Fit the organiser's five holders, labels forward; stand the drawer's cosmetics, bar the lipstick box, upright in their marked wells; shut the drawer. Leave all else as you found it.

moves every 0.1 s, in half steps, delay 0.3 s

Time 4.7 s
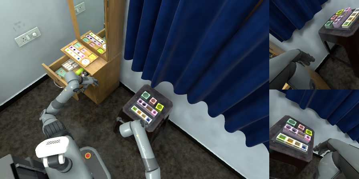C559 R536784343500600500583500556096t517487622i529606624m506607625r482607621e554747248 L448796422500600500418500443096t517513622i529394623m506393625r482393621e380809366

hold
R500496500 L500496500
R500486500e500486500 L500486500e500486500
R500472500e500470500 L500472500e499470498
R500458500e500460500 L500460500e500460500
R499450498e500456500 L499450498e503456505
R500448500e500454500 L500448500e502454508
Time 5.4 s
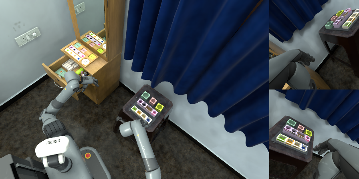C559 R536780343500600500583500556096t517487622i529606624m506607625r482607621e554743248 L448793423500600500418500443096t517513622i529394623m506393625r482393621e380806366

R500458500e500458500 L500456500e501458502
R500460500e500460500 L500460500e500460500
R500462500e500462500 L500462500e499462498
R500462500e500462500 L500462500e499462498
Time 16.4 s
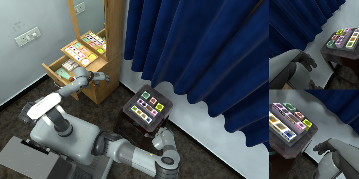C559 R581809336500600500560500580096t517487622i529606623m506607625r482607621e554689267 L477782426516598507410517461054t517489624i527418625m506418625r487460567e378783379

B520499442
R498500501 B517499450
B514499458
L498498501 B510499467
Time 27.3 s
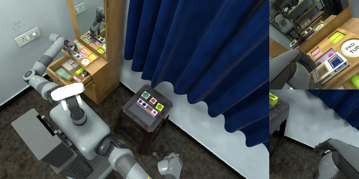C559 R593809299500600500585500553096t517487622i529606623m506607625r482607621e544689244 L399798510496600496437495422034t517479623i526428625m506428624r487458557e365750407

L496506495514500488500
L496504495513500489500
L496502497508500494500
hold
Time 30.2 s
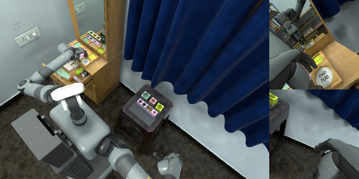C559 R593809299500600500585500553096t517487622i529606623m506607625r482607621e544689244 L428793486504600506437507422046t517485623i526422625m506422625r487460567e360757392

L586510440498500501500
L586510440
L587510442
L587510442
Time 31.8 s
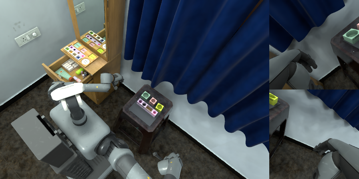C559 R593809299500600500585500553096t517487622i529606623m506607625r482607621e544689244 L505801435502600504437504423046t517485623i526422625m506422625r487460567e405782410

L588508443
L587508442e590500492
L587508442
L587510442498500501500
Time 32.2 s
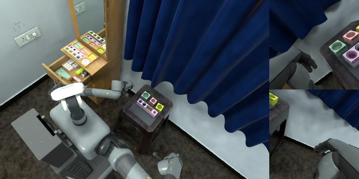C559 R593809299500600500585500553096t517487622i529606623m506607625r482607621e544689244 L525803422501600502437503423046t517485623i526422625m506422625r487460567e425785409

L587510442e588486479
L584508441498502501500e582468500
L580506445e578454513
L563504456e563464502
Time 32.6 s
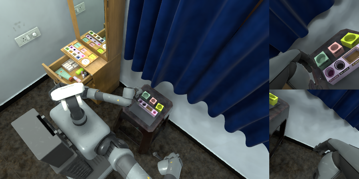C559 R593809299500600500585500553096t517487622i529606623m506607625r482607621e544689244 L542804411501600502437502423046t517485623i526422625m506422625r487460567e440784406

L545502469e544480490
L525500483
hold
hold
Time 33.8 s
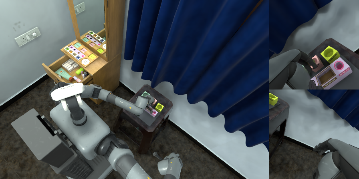C559 R593809299500600500585500553096t517487622i529606623m506607625r482607621e544689244 L562809398500600501436500423050t517486623i527420625m506420625r487460567e460776404

hold
hold
L500500500
L500500500
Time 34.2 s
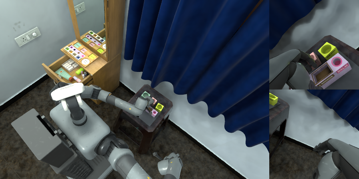C559 R593809299500600500585500553096t517487622i529606623m506607625r482607621e544689244 L562815399500600501436501423054t517488623i527418625m506418625r487460567e459777403

Lt500496500i500503500m500503500
Lt500494500i500505500m500505500
Lm500505500
Lt500495500i500505500m500505500
Lt500496500i500505500m500505500
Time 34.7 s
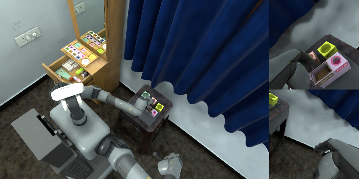C559 R593809299500600500585500553096t517487622i529606623m506607625r482607621e544689244 L561816399500600501436501423051t517487623i527419625m506419625r487460567e458777403

Li499505500m500505500
Lt500497500i499506500m500506500
Lt500501500i499506500m500506500
Li500503500m500503500
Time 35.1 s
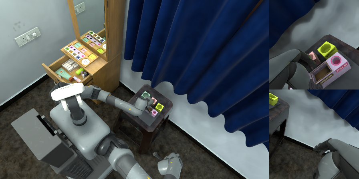C559 R593809299500600500585500553096t517487622i529606623m506607625r482607621e544689244 L561816399500600501436501423038t517481624i526426625m506427625r487460567e458777403

Lt500496499m500501499r500500499
Lt501490499i500502499m500502499r500500498
Lt501487498i500504499m500503498r500500497
Lm500504499r500500497
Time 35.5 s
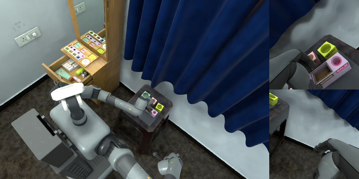C559 R593809299500600500585500553096t517487622i529606623m506607625r482607621e544689244 L562816399500600501436501423036t517482624i526430625m506430625r487460567e458777403

Li500506499m500506498r500500497
L498498501r500500497
L490486507r500500497
L478474518r500500497
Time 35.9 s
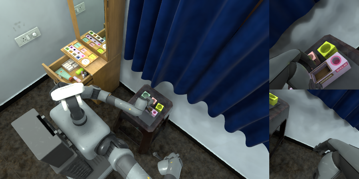C559 R593809299500600500585500553096t517487622i529606623m506607625r482607621e544689244 L561816399500600501436501423034t517479623i526429625m506429625r487460564e458777403

L460468535500498500500
L442466551r500499497e447502537
L429468559e433502544
L424470564e424502540
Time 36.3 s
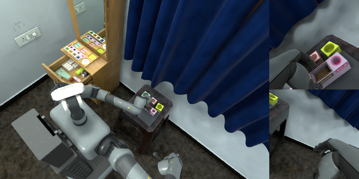C559 R593809299500600500585500553096t517487622i529606623m506607625r482607621e544689244 L557811403500600501437501423034t517480623i526429625m506430624r487460560e454778406

L421474566e421500534
L421476566r500499499e421496530
L421480566499500503500e419492526
L421480566e420488524
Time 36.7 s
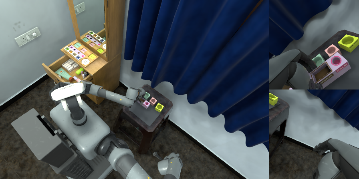C559 R593809299500600500585500553096t517487622i529606623m506607625r482607621e544689244 L543806414500600501437501423034t517480623i526429625m506430624r487459558e442779413

L421480566499500503500
L420480564
L420480564499500503500
L420482564
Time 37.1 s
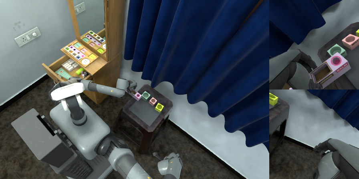C559 R593809299500600500585500553096t517487622i529606623m506607625r482607621e544689244 L523801430499600500437499423034t517480623i526429625m506430624r487458557e420776420

L418482565499500503500e420468506
L418482565e421464503
L420482564499500503500e427464496
L419482562e431464491
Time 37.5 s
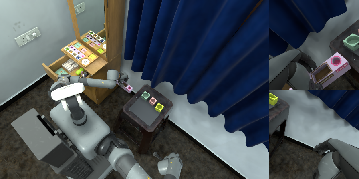C559 R593809299500600500585500553096t517487622i529606623m506607625r482607621e544689244 L505797444498600499437498423034t517480623i526429625m506430624r487458557e402771421

L418482565499498503500e434462488
L418484565497498504500
L420484564
L420486564499500503500
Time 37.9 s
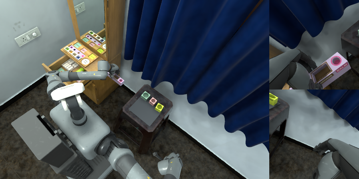C559 R593809299500600500585500553096t517487622i529606623m506607625r482607621e544689244 L487793458497600498437496423034t517480623i526429625m506430624r487458557e386763419

L418486565499500503500
L418486565499500503500
L418486565499500503500
L420488564499500503500
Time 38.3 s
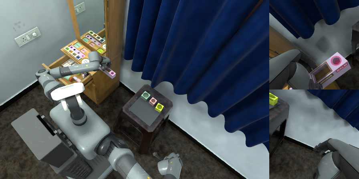C559 R593809299500600500585500553096t517487622i529606623m506607625r482607621e544689244 L469790472495600496437494423034t517480623i526429625m506430624r487458557e376756415

L420488564499498503500
L419490567499498503500
L419492567499500503500
L421492566497500504500
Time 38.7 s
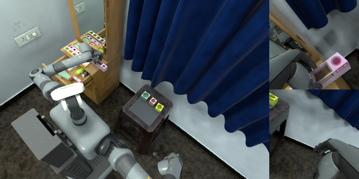C559 R593809299500600500585500553096t517487622i529606623m506607625r482607621e544689244 L451787486494600495437492422034t517480623i526429625m506430624r487458557e371752412

L419494567
L419496567499500503500
L421500566499500503500
L423504565499500503500
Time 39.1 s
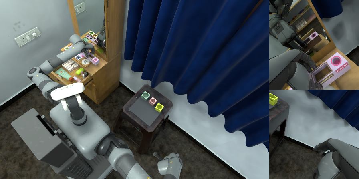C559 R593809299500600500585500553096t517487622i529606623m506607625r482607621e544689244 L433786501492599493438489423034t517480623i526429625m506430624r487458557e370749413

L424510559498500505500
L429516550
L443516534
L460516518
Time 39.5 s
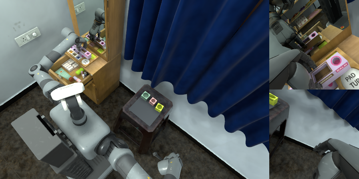C559 R593809299500600500585500553096t517487622i529606623m506607625r482607621e544689244 L415787515490599491438487423034t517480623i526429625m506430624r487458557e373746418

L480510505
hold
hold
hold
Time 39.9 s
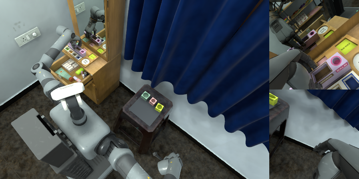C559 R593809299500600500585500553096t517487622i529606623m506607625r482607621e544689244 L406791519489599491438486423034t517480623i526429625m506430624r487458557e375746420

hold
hold
L498496501497500499500
L498494501495502498500
L498500501496502497500
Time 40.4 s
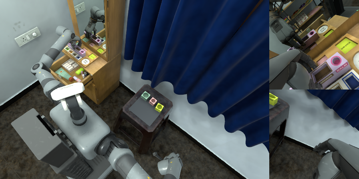C559 R593809299500600500585500553096t517487622i529606623m506607625r482607621e544689244 L406791519489599491438486423034t517480623i526429625m506430624r487458557e375746420

L500506500
L502506499
L504502498
L502502499499500498500
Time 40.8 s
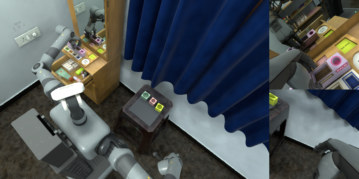C559 R593809299500600500585500553096t517487622i529606623m506607625r482607621e544689244 L406791520490599489437485424034t517480623i526429625m506430624r487458557e376746421

L500502500496500497500
L499502503498500496500
hold
L499502498506500495500
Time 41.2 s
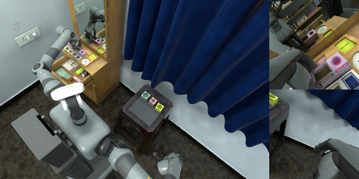C559 R593809299500600500585500553096t517487622i529606623m506607625r482607621e544689244 L406792519491599489437485424034t517480623i526429625m506430624r487458557e376747421

L497504495512500492500e477508476
L494506492513500489500
L493504495513500489500
L496502495508500494500
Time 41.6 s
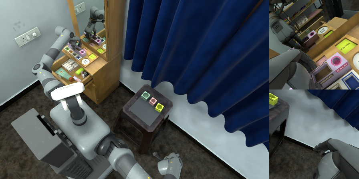C559 R593809299500600500585500553096t517487622i529606623m506607625r482607621e544689244 L406793519495600492436491423034t517480623i526430625m506430624r487458557e374748419

Lt500489498m500505499r500499500
hold
hold
L500500500t500494499i500503499m500502499
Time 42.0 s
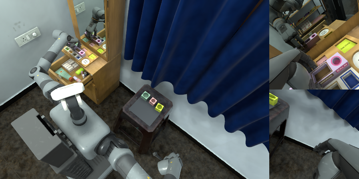C559 R593809299500600500585500553096t517487622i529606623m506607625r482607621e544689244 L405794519500600498436499423034t517480623i526430625m506430624r487458557e372750415

Lt501500500i500501500m500500499r500501500
Lt500501500i500499500m500499500
Lt500502500i500498500m500499500
Lt500502500i500498500m500498500
Lt500503500i500497500m500497500
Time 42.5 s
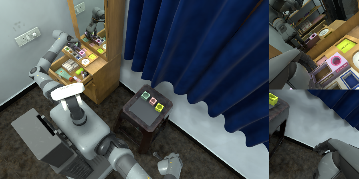C559 R593809299500600500585500553096t517487622i529606623m506607625r482607621e544689244 L405794519500600498436499423036t517481623i526429625m506429624r486458557e372750415

Lt500504500i501494500m500494500r500501504
Lt500502500r500501505
Lr500502506
Li500499500r500500506
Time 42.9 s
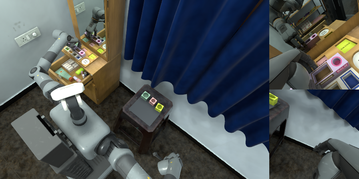C559 R593809299500600500585500553096t517487622i529606623m506607625r482607621e544689244 L405794519500600498436499423040t517483623i526427625m506427625r487458557e372750415

Lr500500505
hold
hold
L500482500t500505500i500495500m500494500
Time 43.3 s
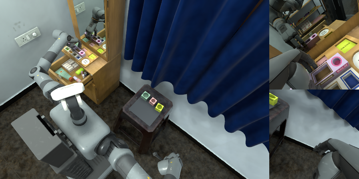C559 R593809299500600500585500553096t517487622i529606623m506607625r482607621e544689244 L405794519500600498436499423047t517485623i526422625m506422625r487460563e372750415

L503462496t500510500i501490500m500489500
L523456480
L546464462500498500500
L567480449501490497500
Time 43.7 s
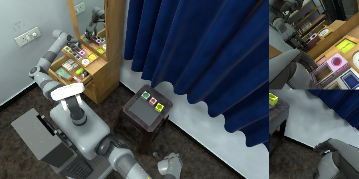C559 R593809299500600500585500553096t517487622i529606623m506607625r482607621e544689244 L405793519500600498436499423048t517486623i526421625m506421625r487459566e372749415

L578496442500484496500
L583506437499478494500
L584508439500476491500
L584512439500476491500
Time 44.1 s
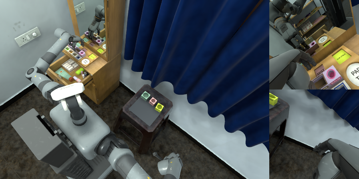C559 R593809299500600500585500553096t517487622i529606623m506607625r482607621e544689244 L417785510501600499440500420067t517495623i527412625m506411625r487459566e367750409

L584514441501476493500
L587514442499476494500
L587514442499476494500
L585516442501476493500
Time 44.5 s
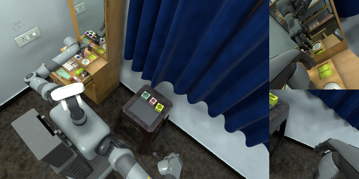C559 R593809299500600500585500553096t517487622i529606623m506607625r482607621e544689244 L433787498506600500453503412067t517495623i527412625m506411625r487459566e366755405

L585516442500476491500e531532509
L585516442500476491500
L586516444499476494500
L586516444499476494500
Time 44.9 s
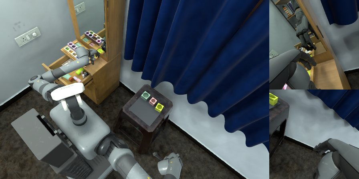C559 R593809299500600500585500553096t517487622i529606623m506607625r482607621e544689244 L455791484511599503472506404067t517495623i527412625m506411625r487459566e372763405

L588516443501476493500
L588518443501476493500
L586518444499476494500
L586516444499476494500
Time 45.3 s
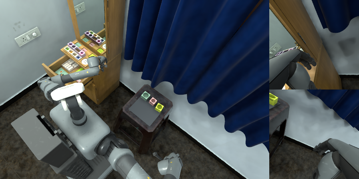C559 R593809299500600500585500553096t517487622i529606623m506607625r482607621e544689244 L472794473515599505489507401067t517495623i527412625m506411625r487459566e381770408

L588516443499476494500e593532503
L588518443501476493500e596528500
L586518444501474493500e598526490
L585518442499474494500e600522482
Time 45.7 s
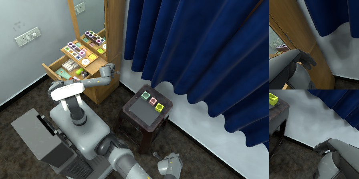C559 R593809299500600500585500553096t517487622i529606623m506607625r482607621e544689244 L491797461519598509508508401067t517495623i527412625m506411625r487459566e400780410

L588518443499474494500e602514477
L588518443500474491500e602508472
L588516443500474491500e601502466
L588516443499472494500e603494460
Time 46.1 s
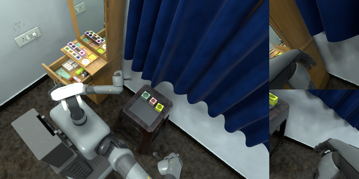C559 R593809299500600500585500553096t517487622i529606623m506607625r482607621e544689244 L513801447522597514530507405067t517495623i527412625m506411625r487459566e427786407

L588516443499472494500e603486456
L589518445500470491500e601476451
L590518447500468491500e600462458
L584514454500468491500e595448471
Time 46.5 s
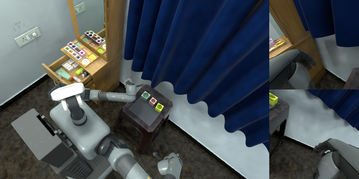C559 R593809299500600500585500553096t517487622i529606623m506607625r482607621e543689244 L532805435523595519549506413067t517495623i527412625m506411625r487459566e450785399

L572512465500468491500e583442479
L550508480501474493500e563448483
L532502493502482495500e542462486
L515500499500490496500e520480495
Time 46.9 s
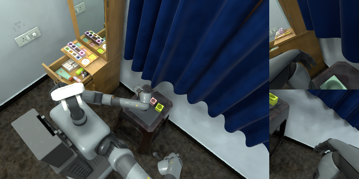C559 R593809299500600500585500553096t517487622i529606623m506607625r482607621e543689244 L549808426524594525567503426067t517495623i527412625m506411625r487459566e466777393

Le504494500
L499500503
hold
hold
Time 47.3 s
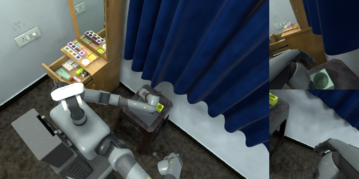C559 R593809299500600500585500553096t517487622i529606623m506607625r482607621e544689244 L557809423524592530577501437067t517495623i527412625m506411625r487459566e477769390

hold
L499512503499500503500
L500526504e504494509
L504532507e504490513
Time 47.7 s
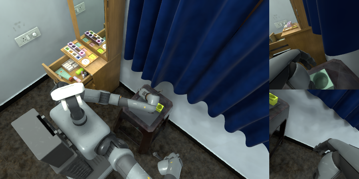C559 R593809299500600500585500553096t517487622i529606623m506607625r482607621e544689244 L557809423524592530577500437067t517495623i527412625m506411625r487459566e477768390

L504530509501500502500e507488510
L505526506e509488505
L504520505e505492502
L502510504e503496501
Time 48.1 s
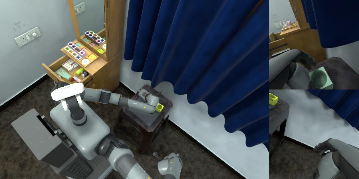C559 R593809299500600500585500553096t517487622i529606623m506607625r482607621e544689244 L558814425523593530578501437067t517495623i527412625m506411625r487459566e477767391

hold
hold
Lt500496500i500502500m500503500
Lt500494500i500504500m500505500
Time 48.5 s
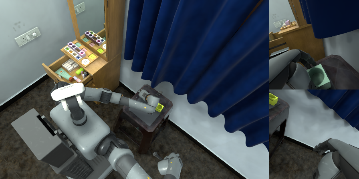C559 R593809299500600500585500553096t517487622i529606623m506607625r482607621e543689244 L558818426522593530577502437067t517495623i527412625m506411625r487459566e479765392

Lt500494500m500505500
Lt500495500i500504500m500505500
Lt500496500i500504500m500505500
Lt500496500i500505500m500505500
Lt500501500i500505500m500501500
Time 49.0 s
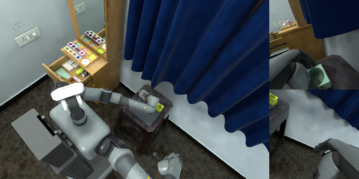C559 R593809299500600500585500553096t517487622i529606623m506607625r482607621e543689244 L558818426522593530577502437058t517490623i527415625m506416625r487459566e479765392

Lt500499500i500500499m500501500
Lt500494500i500501500m500502500r500500499
Lt501489499i500502500m500504499r500500497
Lt501488499i500504500m500505499
Li500506500m500506499r500500497
